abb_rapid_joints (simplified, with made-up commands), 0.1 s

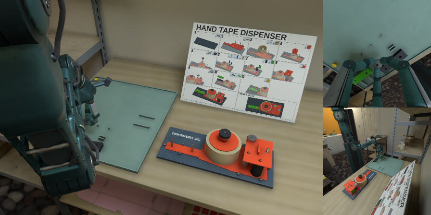R joints -84 7 106 -12 -74 -163, 144 394 68, 0 0 -100, -41 -91 0, 18, tips 0 -16 152, 14 8 152, -16 9 152. Torso joints 730. Base. Camera 138 -265 614, 30 72 -63, 92 -39 -1
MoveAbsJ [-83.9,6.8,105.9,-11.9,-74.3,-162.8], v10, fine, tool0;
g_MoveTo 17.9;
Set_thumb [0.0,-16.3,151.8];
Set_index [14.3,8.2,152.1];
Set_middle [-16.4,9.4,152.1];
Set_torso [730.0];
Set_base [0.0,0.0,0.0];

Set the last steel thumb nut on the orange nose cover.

MoveAbsJ [-80.3,7.7,115.8,-13.0,-85.4,-163.0], v400, fine, tool0;
g_MoveTo 2.9;
Set_thumb [0.0,-4.5,145.9];
Set_index [-1.9,-1.2,142.9];
Set_middle [0.2,-0.3,142.8];
